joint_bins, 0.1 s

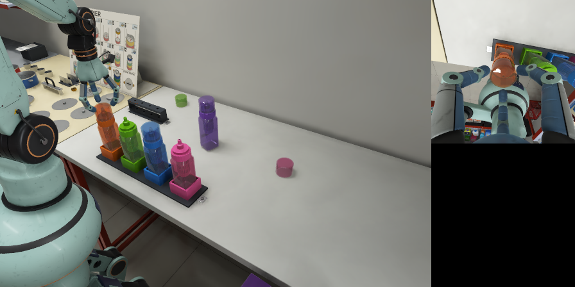R joints -27 -16 136 -4 52 130, 228 118 214, 0 1 -100, -18 -98 -1, 55, tips 0 -35 146, 31 17 146, -31 18 146. Torso joints 276. Base. Camera -105 -773 671, 55 59 -59, 71 -70 -5

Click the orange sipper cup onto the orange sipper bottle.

130 132 117 129 135 122 138 128 128 128 127 128 128 128 128 128 128 128 128 128
